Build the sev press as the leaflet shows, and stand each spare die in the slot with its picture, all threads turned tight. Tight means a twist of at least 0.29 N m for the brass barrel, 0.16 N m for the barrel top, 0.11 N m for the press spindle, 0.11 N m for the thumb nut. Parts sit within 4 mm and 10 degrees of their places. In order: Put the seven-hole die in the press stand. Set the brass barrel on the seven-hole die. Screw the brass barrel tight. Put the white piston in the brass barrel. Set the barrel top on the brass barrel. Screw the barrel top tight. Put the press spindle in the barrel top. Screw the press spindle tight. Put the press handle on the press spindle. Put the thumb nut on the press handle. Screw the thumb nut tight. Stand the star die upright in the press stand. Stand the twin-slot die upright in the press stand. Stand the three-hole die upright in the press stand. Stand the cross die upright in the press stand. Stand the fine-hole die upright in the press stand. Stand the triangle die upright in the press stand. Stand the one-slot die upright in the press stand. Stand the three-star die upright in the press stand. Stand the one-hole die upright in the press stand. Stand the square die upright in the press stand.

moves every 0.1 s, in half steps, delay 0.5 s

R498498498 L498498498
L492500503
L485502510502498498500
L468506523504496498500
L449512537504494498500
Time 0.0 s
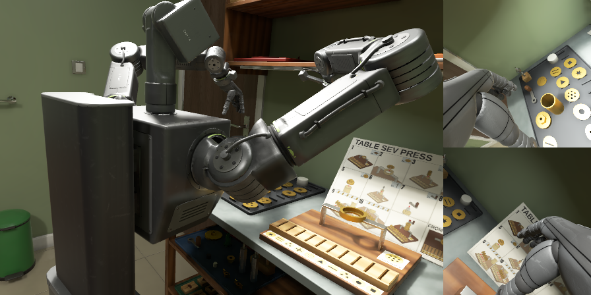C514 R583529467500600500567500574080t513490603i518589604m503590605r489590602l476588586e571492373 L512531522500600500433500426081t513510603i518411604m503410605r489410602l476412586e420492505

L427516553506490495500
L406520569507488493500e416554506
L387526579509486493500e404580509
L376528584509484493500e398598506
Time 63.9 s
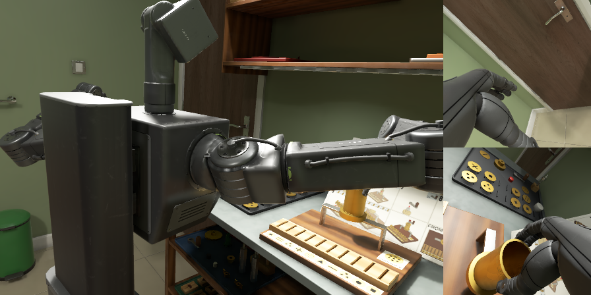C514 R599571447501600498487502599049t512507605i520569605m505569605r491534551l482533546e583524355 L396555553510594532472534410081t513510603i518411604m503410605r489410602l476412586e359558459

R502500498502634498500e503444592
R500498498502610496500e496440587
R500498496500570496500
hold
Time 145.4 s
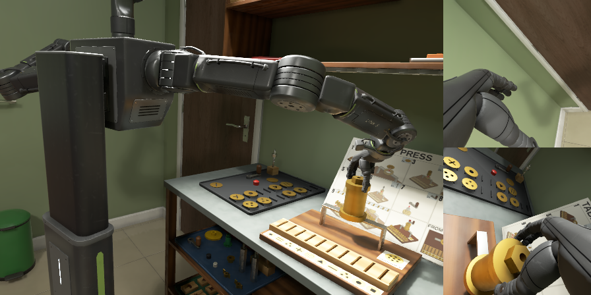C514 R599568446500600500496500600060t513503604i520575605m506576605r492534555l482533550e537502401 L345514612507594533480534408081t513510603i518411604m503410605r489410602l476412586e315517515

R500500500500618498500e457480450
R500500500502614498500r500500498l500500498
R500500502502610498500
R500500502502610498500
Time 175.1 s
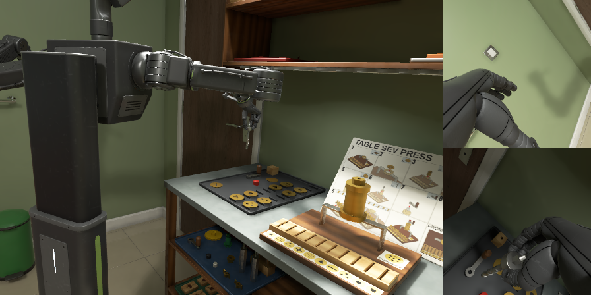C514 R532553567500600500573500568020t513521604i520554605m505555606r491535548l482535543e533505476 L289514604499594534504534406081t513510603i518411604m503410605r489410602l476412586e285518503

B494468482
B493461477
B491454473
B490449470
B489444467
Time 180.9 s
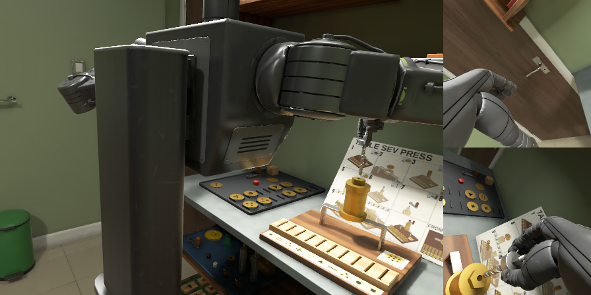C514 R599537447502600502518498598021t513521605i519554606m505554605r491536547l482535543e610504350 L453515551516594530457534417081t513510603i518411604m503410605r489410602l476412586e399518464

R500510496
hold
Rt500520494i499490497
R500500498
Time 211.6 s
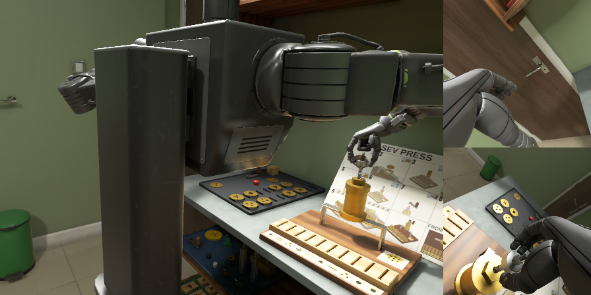C514 R599551446500600500434500575033t513516604i520562605m505562605r492534555l482533549e610496358 L453515551516594530457534417081t513510603i518411604m503410605r489410602l476412586e399518464

Ri500495500m500495500
Rt499500500i500498500m500499500
Rt500506498i499496498m500497498
Rt501512497i499494498m500494497r500500498l501500498
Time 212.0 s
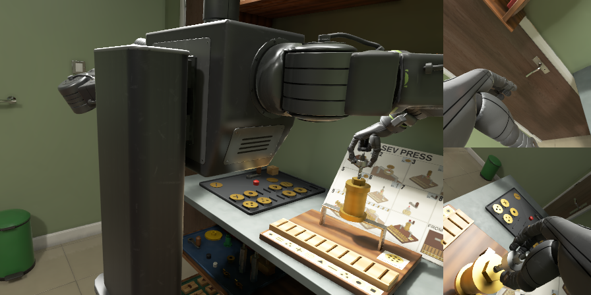C514 R599551446500600500434500575027t513519605i520559606m505558605r492534555l482533550e610497358 L453515551516594530457534417081t513510603i518411604m503410605r489410602l476412586e399518464

Rt502516496i499492498m500492497
Rr500500497
R500500496500528498500t501515496i499492498m499492497l501500498
R502502498500572498500r500500498
R502502498500608498500r500500498l500500498
R502504496502620500500
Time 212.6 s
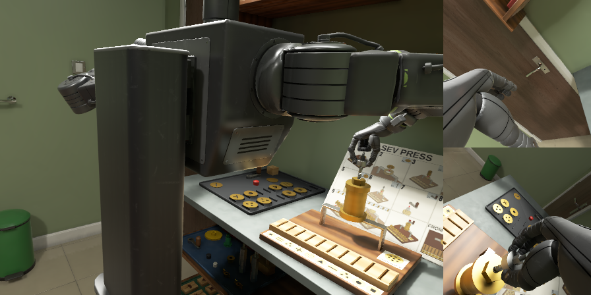C514 R599551446500600500434500575022t513521604i520555605m505556605r492533555l482533549e610497358 L453515551516594530457534417081t513510603i518411604m503410605r489410602l476412586e399518464

R500504496502620500500t501514496m500492497r500500498l500500498
R500504498504622500500
R502502498504626500500i498491497r500500498l500501498
R502502500504634498500
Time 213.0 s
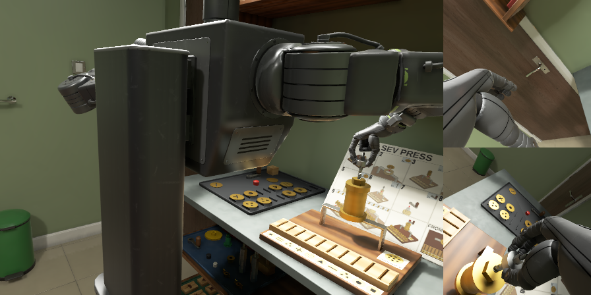C514 R599552446501600499445501584021t513522604i521555606m505556605r492533552l483533547e610495356 L453515551516594530457534417081t513510603i518411604m503410605r489410602l476412586e399518464

R504502500504640498500e496506583
R502502500504642498500r500501499l500501499e481470612
R502502498502642498500e459432635
R502502496500642496500e434404647
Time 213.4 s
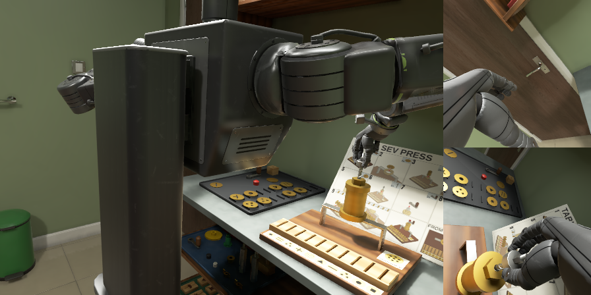C514 R599552446500600498511502599020t513523604i521555606m505556605r492533550l482533545e609485353 L453515551516594530457534416081t513510603i518411604m503410605r489410602l476412586e399518464

R504500496500636496500e419410642
R504498496500598496500m500493498r499501499e434438603
R502498496500556496500
hold
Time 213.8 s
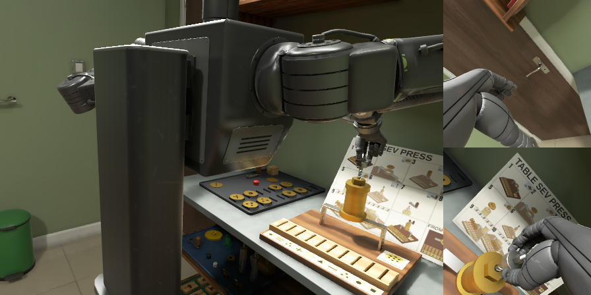C514 R600553447499600499577502563021t513522604i520555605m505555605r492533548l482534543e609485364 L453514551516594530457534417081t513510603i518411604m503410605r489410602l476412586e399517464

hold
R502498496
Ri499493499r500501500
Rt501508498i499497499m500497499
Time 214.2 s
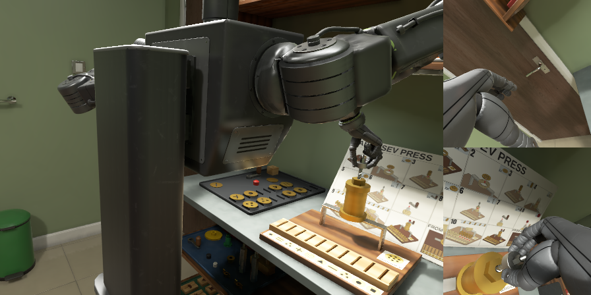C514 R600553447500600500600500494021t512521604i520554605m505555605r492534548l482535543e598471386 L453515551516594530457534416081t513510603i518411604m503410605r489410602l476412586e399517464

Rt499500500i500500499m500499500r500499500e493492507
R502498496500474500500t500499500i500501500m500501500r500499500e491474493
R502498498500426500500t500499500i500502500m500502500
R498500496500384500500t500499500i500503500m500503500e534494416
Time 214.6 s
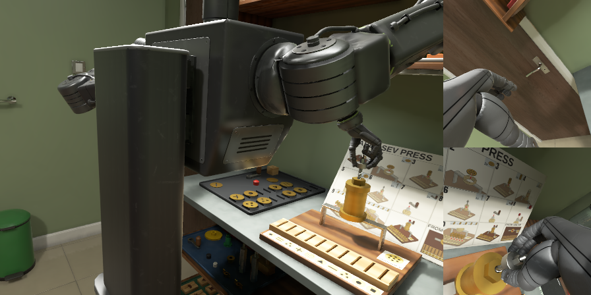C514 R600553447500600500599500484021t513521604i520554605m505555605r491535547l482535543e596470389 L453515551516594530457534417081t513510603i518411604m503410605r489410602l476412586e399517464

R496500496500358502500t500498500i500503500m500503500e566542373
R497500494500350502500t499497500i500505500m500505500r500500502l500500502e569562357
R499498494502348500500t500498500r500499505l500499503e557568360
R499498494502356500500t499500500i500503500r500499504l500498505e537558382
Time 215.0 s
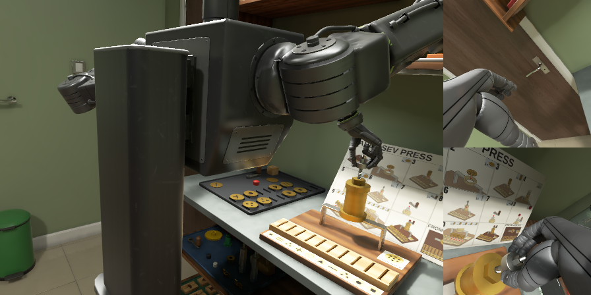C514 R600553447500600500599500487024t513519605i520555605m505555605r492534547l482535543e595468389 L453515551516594530457534417081t513510603i518411604m503410605r489410602l476412586e399517464

R498498496502370500500t500501500l500499503
R498498496504384500500r500501503l500500503
R500496500506394499500i500501500e507524471
R502494500506398499500r500501503e516566474
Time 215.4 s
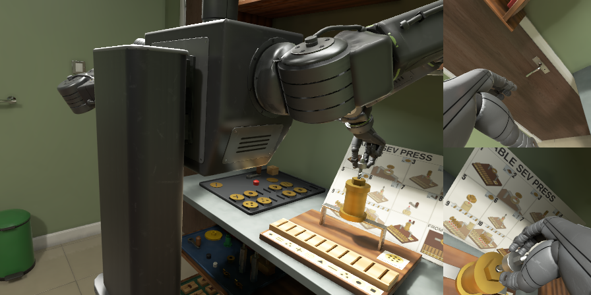C514 R600553447499600499584501555030t513516605i520559605m505559605r492534548l482535543e603471372 L453515551516594530457534417081t513510603i518411604m503410605r489410602l476412586e399517464

R502496500504400502500r500500502l501500501
R502498496502390502500
R500498496500372502500
R498498496502358502500l500499501e501566574
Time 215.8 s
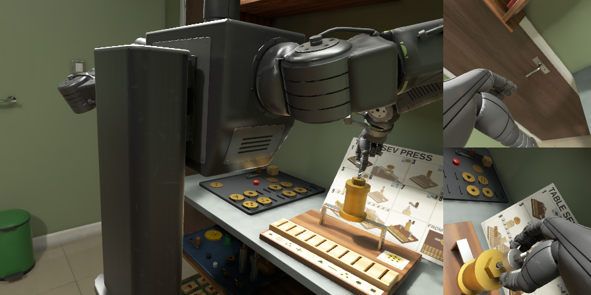C514 R599554446500600497522503598033t513516605i520561605m505562605r492534552l482533548e607478357 L453514551516594530457534417081t513510603i518411604m503410605r489410602l476412586e399517464

R496498498502350504500e492544603
R496496498502374504500e486514600 Le498496498
R496496498502418504500
hold
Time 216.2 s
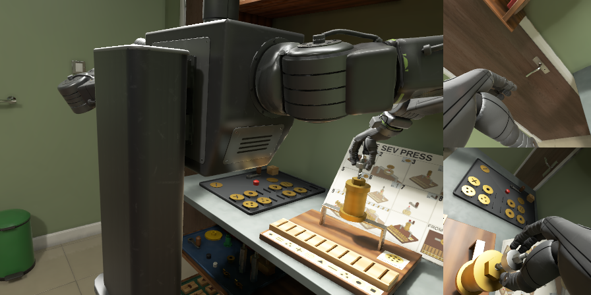C514 R600553446501600498464502593033t513516605i520562605m505562605r492534555l482533549e610489355 L453514551516594530457534417081t513510603i518411604m503410605r489410602l476412586e399517464

hold
hold
hold
Rt500503500i500498500m500497500
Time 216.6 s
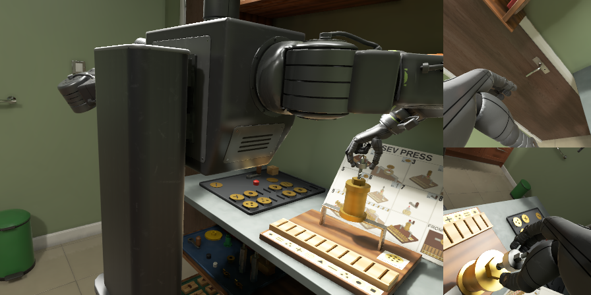C514 R600553446501600500408501540033t513516605i520562605m505562605r492534555l482533550e609498368 L453515551516594530457534417081t513510603i518411604m503410605r489410602l476412586e399517464

Rt500506500i500496500m500495500
Ri500496500m500495500
Rt500505500i500496500m500495500
Rt500500499i500496500
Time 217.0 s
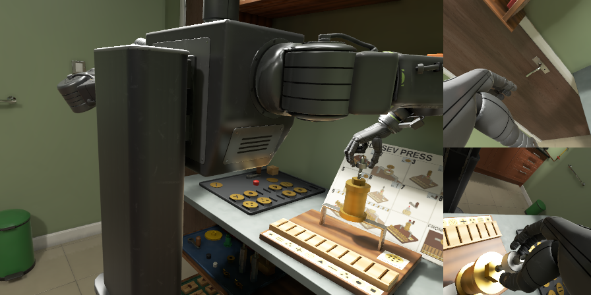C514 R600553446500600500403500524033t513516605i520562605m505562605r492534555l482532550e608497372 L453515551516594530457534417081t513510603i518411604m503410605r489410602l476412586e399517464

Ri500496500m500500499
Ri500496500
Rt500506499i499499499m500496498
Rt501512498i499497499m500493498r500500498l500500498
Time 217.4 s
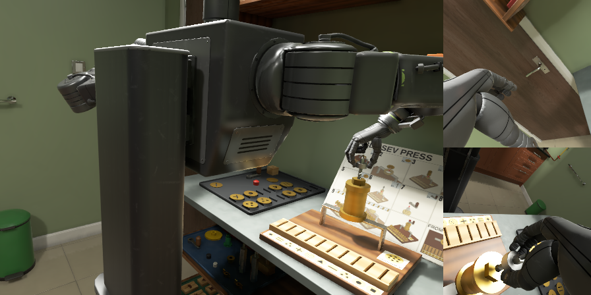C514 R600553446500600500403500524025t513520605i520559605m505558605r492534555l482532550e608497372 L453515551516594530457534417081t513510603i518411604m503410605r489410602l476412586e399517464

Rt501512498l501500498
R500500496500508500500i500496499r500500497
R500500496500544498500l501501498e507486465
R500502498500586498500i499495499m500493498r500500498
R500502496500620498500r500500498l500500498
R500502496502632500500t501512497r500500498l500500498e504450417
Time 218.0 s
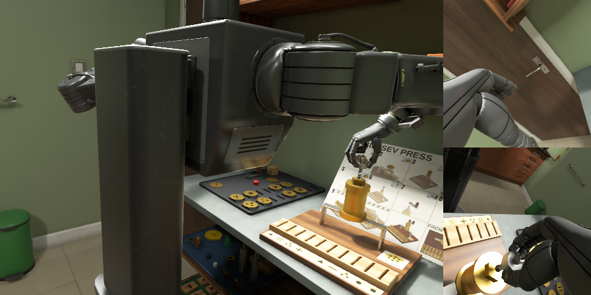C514 R600553446500600500403500524022t513522604i520556605m505556605r492534554l482533549e608497372 L453515551516594530457534417081t513510603i518411604m503410605r489410602l476412586e399517464

R500502498504630502500t501513496i499494498m500492497r500500498
R500504500504622502500t501514496i499493498m500491497r500500498l500500498
R500502500504610502500r500500498l500501498
R500502498502596502500r500501498e472398523
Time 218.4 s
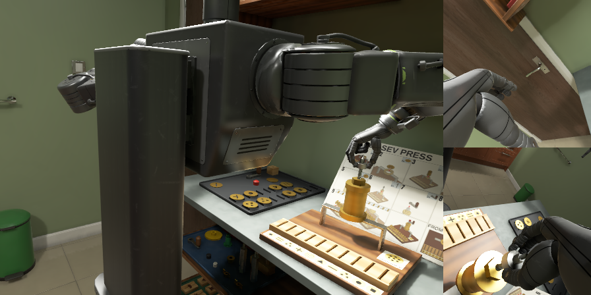C514 R600553446501600499414502551021t513522604i520556605m505556605r492534552l483533547e609496367 L453515551516594530457534417081t513510603i518411604m503410605r489410602l476412586e399517464

R498502496502588502500e485452515
R498502498502590502500e506516497
R502502498502606500500
R504502498504624498500t503514496r499501499l500501499
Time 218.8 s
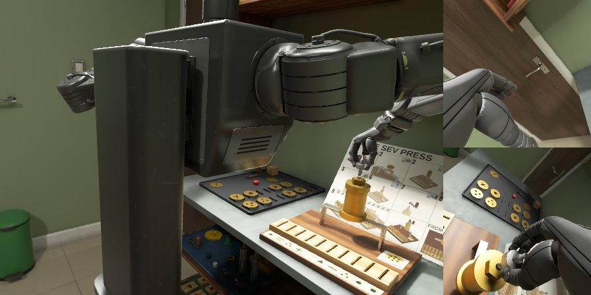C514 R600554447502600499470502595021t513522604i520556605m505556605r492534549l482533544e609486356 L453514551516594530457534417081t513510603i518411604m503410605r489410602l476412586e399517464

R504502500504636498500e501526568
R502502500504640498500e487504596
R502502500502640498500e464468624
R502502498500640498500e439440641
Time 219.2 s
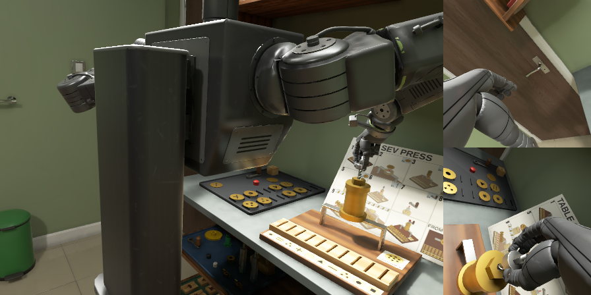C514 R599554446500600498521502598021t511522604i520556605m505556605r492535548l482534543e607475358 L453515551516594530457534416081t513510603i518411604m503410605r489410602l476412586e399517464

R504502498498640498500e416422645
R502502496498628496500e410432629
R502500496500588496500
hold
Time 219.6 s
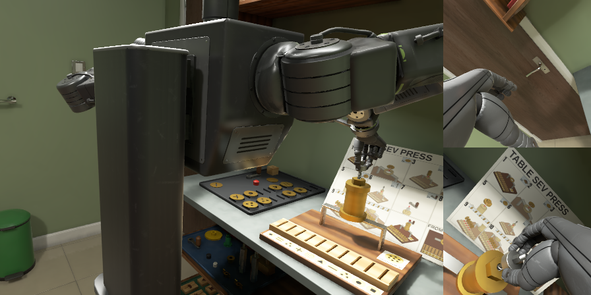C514 R600555447499600500582501557021t512522604i520555605m505555605r491536547l482535543e607480366 L453515551516594530457534417081t513510603i518411604m503410605r489410602l476412586e399517464

hold
R502498496
hold
R500498498498502500500t503514497i499497499m500494498
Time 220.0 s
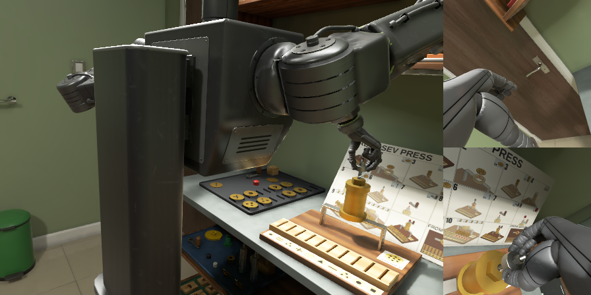C514 R600555447500600500599500485021t512521604i520555605m505555605r491536547l482535543e596470388 L453515551516594530457534416081t513510603i518411604m503410605r489410602l476412586e399517464

Rt501506499i500498500m500497499
Rt500499500i500501500m500501500
R502500498500470502500e501488488
R500500498498426502500t500499500i500502500m500502500
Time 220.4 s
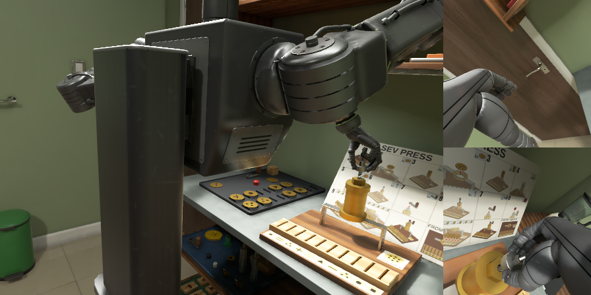C514 R600555447501600501596499473021t512521604i520554605m505555605r491536547l482535543e592468393 L453514551516594530457534417081t513510603i518411604m503410605r489410602l476412586e399517464

R498500496498390502500t500499500i500503500m500502500e539494424
R495500494498372502500t500498500i500504500m500504500e566526391
R495500494500364502500t500498500e581564366 Le502506504
R498498496502364500500t500499500i500503500m500504500r500500501l500500501e575582358
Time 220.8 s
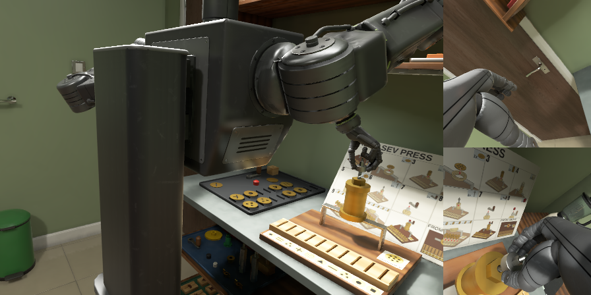C514 R600555447501600500596499473024t511519604i520555605m505555605r491536547l482535543e592468393 L453515551516594530457534417081t513510603i518411604m503410605r489410602l476412586e399517464

R500498496502364500500t501500500r501497503l501497503e554570368
R500498496502364500500i500502500r500499505l500499504e532552392
R498498496502372500500r500499503l501498503
R500498496502386500500r500500502l500500504e504502457
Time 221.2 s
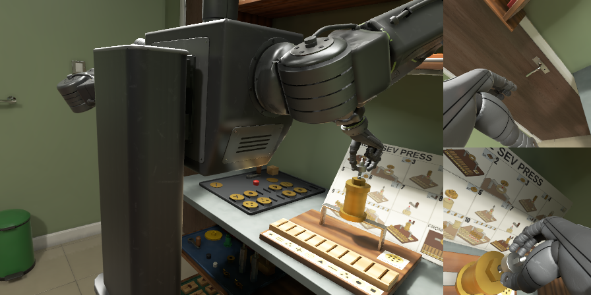C514 R600555447500600499595501532029t512517604i520558605m505559605r491536547l482535543e597467383 L453515551516594530457534417081t513510603i518411604m503410605r489410602l476412586e399517464

R502496498504398500500r500500502e507520471
R504496500504400502500i500501501e515560472
R504498500502398502500r500500502l500500501
R502498498502390502500r500500502
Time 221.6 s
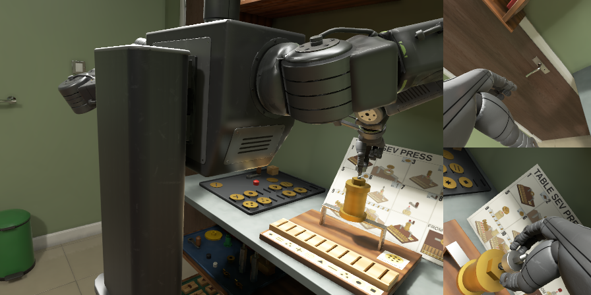C514 R599556447500600498545502589032t512516604i520561605m505562605r492534551l482533546e607477363 L453515551516594530457534417081t513510603i518411604m503410605r489410602l476412586e399518464

R500498496502378502500l501500501
R498496496502370504500e502570560
R496496496502364504500r500500501
R496496498502378504500e489524592
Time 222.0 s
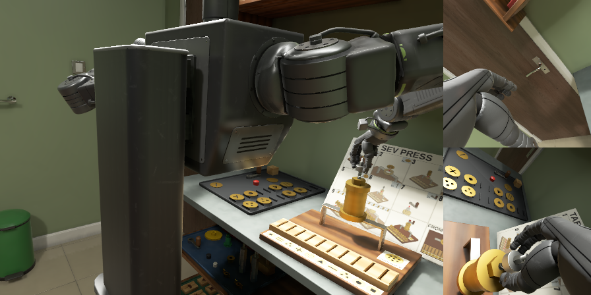C514 R599556447501600498486502599033t512516604i520562605m505562605r492534553l482533549e608481356 L453515551516594530457534417081t513510603i518411604m503410605r489410602l476412586e399518464

R496498498502418502500
hold
hold
hold
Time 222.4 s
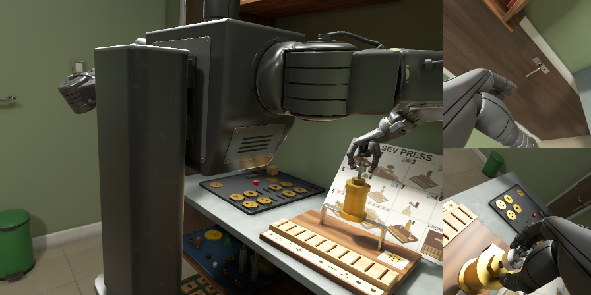C514 R600556446501600499427502568033t512516604i520563606m505562605r492534555l482533550e610496359 L453514551516594530457534417081t513510603i518411604m503410605r489410602l476412586e399518464

hold
Rt500502500i500497500m500498500
Rt500505500i500494500m500495500
R500500498500500500500t500505500i500494500
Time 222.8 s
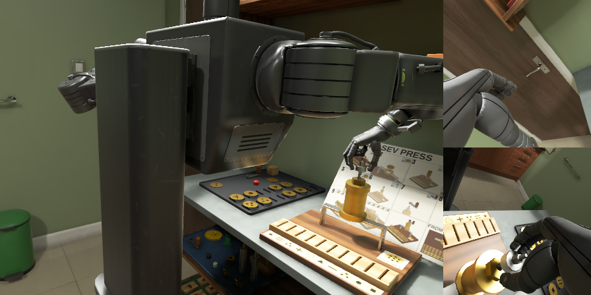C514 R599555447500600500404500529033t512516604i520562606m505562605r492534555l482533550e609499371 L453515551516594530457534416081t513510603i518411604m503410605r489410602l476412586e399517464

Rt500505500i500493500m500495500
Rt500499500i500493500m500495500
R500498496t500499500i500498499m500497500
Rt501506499i499496499m500498499
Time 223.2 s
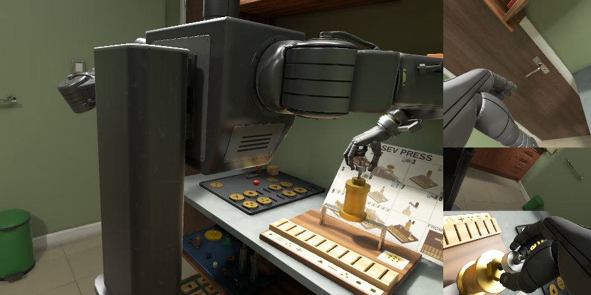C514 R600555446500600500404500529031t513517604i520561606m505561605r492534555l482533550e609499371 L453515551516594530457534417081t513510603i518411604m503410605r489410602l476412586e399517464

Rt501513497i499494498m500497498r500500498l500500498
R502500496500502500500t502518495i499492497m500495497
R502500496500534500500t501516496i499491497m500494497r500500497
R500502496500576500500i498490497m500493497l501500498e510482441 Le500500504
R500502496500612498500r500500498
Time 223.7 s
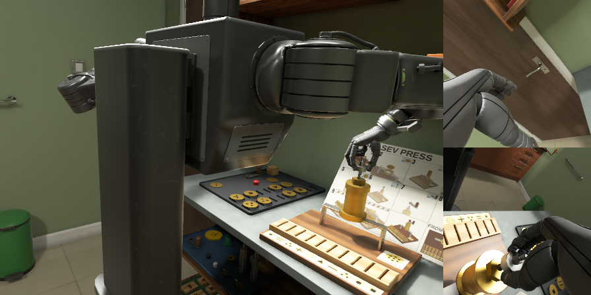C514 R599555447500600500404500529024t512519605i520555606m505555606r492534555l482533550e609499371 L453515551516594530457534417081t513510603i518411604m503410605r489410602l476412586e399517464

R500502496502628500500t502514496r500500498l501500498
R500502498502626500500e498432438
R500502500504616502500t503514496m500492498r500500498l500500498
R500502498504608502500
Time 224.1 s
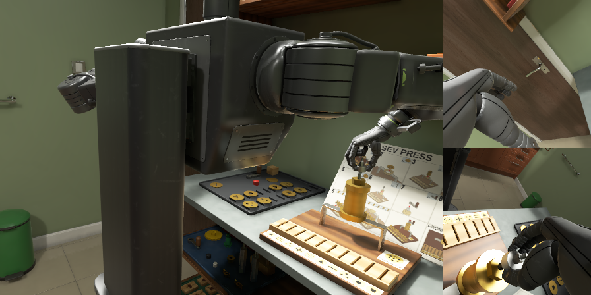C514 R600556447501600500407501537021t512522604i521555605m505556605r492534553l482533548e609499370 L453515551516594530457534417081t513510603i518411604m503410605r489410602l476412586e399517464

R500502496502600502500t502515496m500493498r500500498l500500498e484424506
R498502496502594502500e496478498
R500502496502598502500e507532493
R502502498504612500500
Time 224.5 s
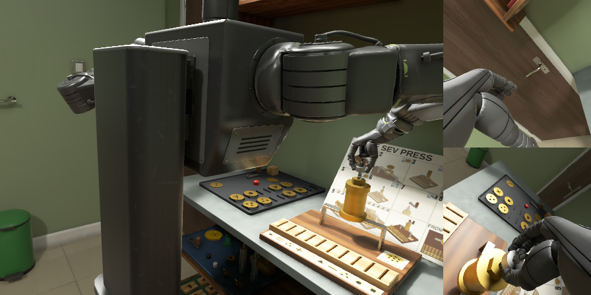C514 R600556447502600498453502588021t512522604i520555606m505556605r492534551l483533546e610492358 L453514551516594530457534417081t513510603i518411604m503410605r489410602l476412586e399517464

R504502498504626498500t504515496r500501499l500501499
R504502500504634498500e497516573
R502502500502636498500e484490602
R502502498500636498500e464452626
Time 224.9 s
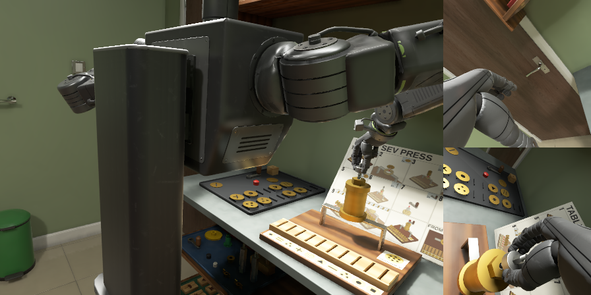C514 R599556447500600498508502600021t511522604i520555605m505556605r492533549l482533544e608479357 L453515551516594530457534416081t513510603i518411604m503410605r489410602l476412586e399517464

R502502498500636498500r499501499l500501500e441430642
R504502496498636496500e422416644
R502502496498620496500e418428627
R502500496498580496500
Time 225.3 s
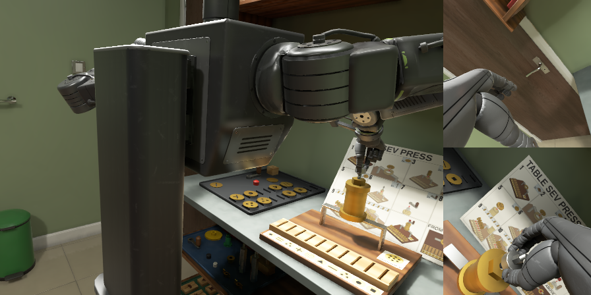C514 R600557447499600500570501571021t512522604i520555606m505555605r492534548l482534543e609486361 L453515551516594530457534417081t513510603i518411604m503410605r489410602l476412586e399517464

R502498496500542498500
hold
hold
Rt505517496i499493498r500501500
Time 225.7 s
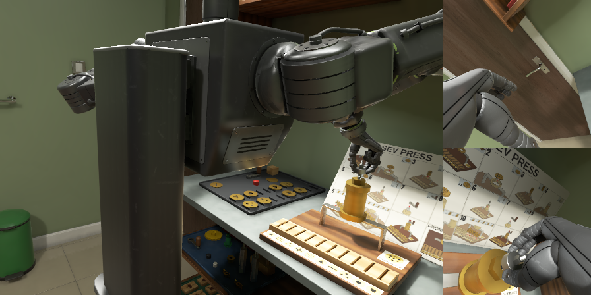C514 R600558447499600500600501503021t512521604i520554605m505555605r491535547l482535543e601476382 L453515551516594530457534417081t513510603i518411604m503410605r489410602l476412586e399517464

Rt504515496i499494498m500495498
Rt501506499i500498499m500498499
R500498498498498500500t499500500i500501500m500501500r500499500
R500498498498464500500t500499500e502488484
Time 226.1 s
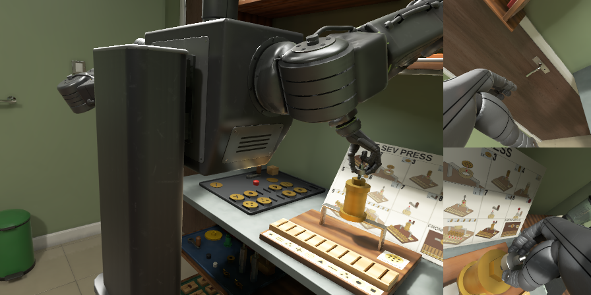C514 R600558447500600501597500477021t512520604i520554605m505555605r491535547l482535543e594471392 L453515551516594530457534417081t513510603i518411604m503410605r489410602l476412586e399517464

R500500498498418500500t500499500i500502500m500502500
R498500496500380502500t500499500i500503500m500503500e538494418
R495500494500362502500t500497500i500505500m500505500e565532379
R495500494500356502500t500497499i500506500m500505500r500500502l500499503e574568356
R497500494500356500500t500499499r500499505e563576357
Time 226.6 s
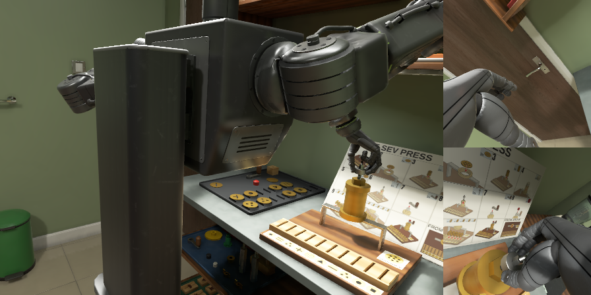C514 R600557447500600500597500477023t512519605i520554605m505555605r491536547l482535543e594471392 L453515551516594530457534417081t513510603i518411604m503410605r489410602l476412586e399517464

R499498494502358500500t501501500r500499504l500498505e542566375
R499498494502360500500e523542405
R498498496502370502500r500500502l501499503
R502496500504386500500e505514469
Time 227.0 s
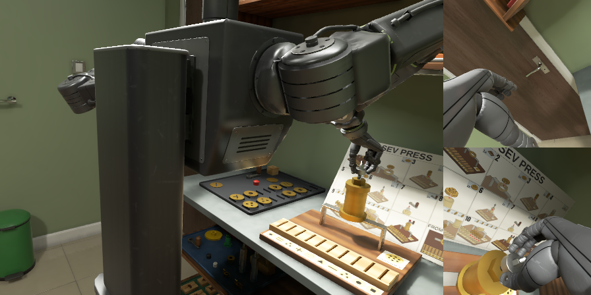C514 R600558447500600499595501532029t512517605i520557605m505558605r491535547l482535543e599470381 L453515551516594530457534417081t513510603i518411604m503410605r489410602l476412586e399517464

R504494502506400499500r500500502e510546479
R504496502504398502500r500500502l500500501
R502498498502388504500
R500498496502372504500
